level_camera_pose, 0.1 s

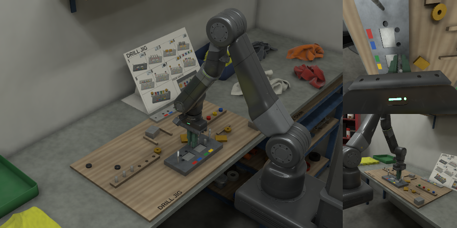R 83 1106 1470, 0 100 0, -75 0 66, 11. Base. Camera 1163, 0 55 84, 100 0 0
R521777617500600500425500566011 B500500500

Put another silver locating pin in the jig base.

R521778617500600500425500566000
